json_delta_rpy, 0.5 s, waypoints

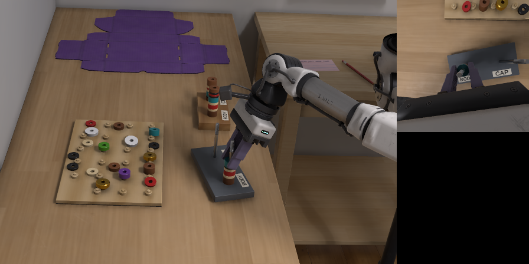R 599 162 78, 38 17 -91, 42 -91 0, 25. Base. Camera 570 1344 866, 7 -85 -52, -99 -12 6

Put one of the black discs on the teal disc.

{"arm": {"position": {"x": 0.0, "y": 0.0, "z": -4.0}, "rotation": {"roll": -0.1, "pitch": 0.0, "yaw": 0.0}, "grip": 0.32}, "base": {"forward": -0.6, "left": -0.2, "turn_left": 0.0}}
